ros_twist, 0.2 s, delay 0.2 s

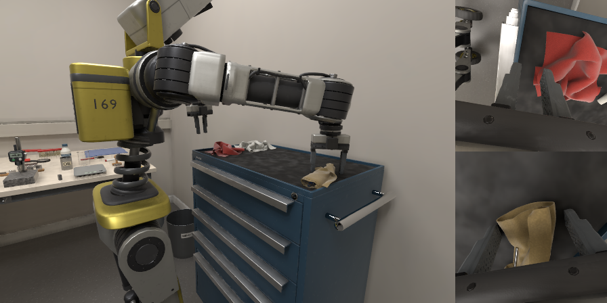R 565 -226 408, 0 0 -100, 68 -73 0, 80. L 352 283 506, 9 1 -100, 100 0 9, 25. Base. Camera -117 -626 614, 55 81 -20, 83 -56 0

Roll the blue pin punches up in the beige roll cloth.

right_twist: {linear: {x: 0.000, y: 0.001, z: -0.002}, angular: {x: -0.02, y: 0.00, z: 0.00}}
right_gripper: {position: 0.074}
left_twist: {linear: {x: 0.000, y: 0.000, z: 0.000}, angular: {x: 0.00, y: 0.00, z: 0.00}}
left_gripper: {position: 0.025}
cmd_vel: {linear: {x: 0.000, y: 0.000}, angular: {z: 0.00}}
